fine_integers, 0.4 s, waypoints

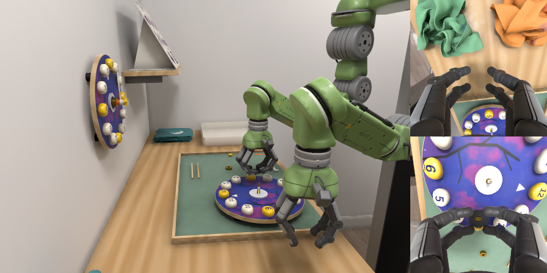R 434 -39 83, 0 -1 -100, 97 22 0, 15, tips 18 -16 129, 18 15 129, -18 15 129, -18 -15 130. L 431 339 123, 0 0 -100, 98 -18 0, 29, tips 19 23 147, 18 -23 146, -18 -23 146, -18 22 146. Base. Camera 643 784 463, -5 -96 -29, -100 6 -2
43357,-3883,8342,19513,24522,-181,1478,1830,-1565,12915,1842,1513,12938,-1842,1458,12922,-1842,-1512,12951,43127,33874,12275,24097,20140,-36,2934,1858,2275,14658,1842,-2259,14643,-1842,-2280,14648,-1842,2232,14642,0,0,0

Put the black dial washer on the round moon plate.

44155,2617,8799,18512,25348,-18,0,1828,-1268,12748,1842,842,12552,-1842,887,12654,-1842,-729,12571,43129,33927,12249,24090,20136,-67,2922,1858,2218,14647,1842,-2293,14652,-1842,-2315,14657,-1842,2219,14635,-12,-3,1
